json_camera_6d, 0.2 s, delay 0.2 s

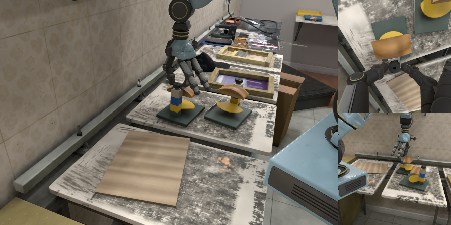R 33 -119 1088, -4 87 49, 71 38 -60, 32, tips 0 -28 176, 30 125 157, 0 27 178, -30 125 157. Camera 600, 4 -87 -49
{"arm": {"position": [0.033, -0.119, 1.088], "rotation": [0.705, -0.324, 0.631, 0.708, 0.375, -0.599], "gripper": 0.032, "thumb": [0.000, -0.028, 0.176], "index": [0.030, 0.125, 0.157], "middle": [0.000, 0.027, 0.178], "ring": [-0.030, 0.125, 0.157]}}

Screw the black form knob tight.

{"arm": {"position": [0.033, -0.118, 1.088], "rotation": [0.767, -0.290, 0.572, 0.640, 0.404, -0.654], "gripper": 0.013, "thumb": [0.000, -0.017, 0.173], "index": [0.030, 0.122, 0.159], "middle": [0.000, 0.012, 0.174], "ring": [-0.030, 0.120, 0.161]}}
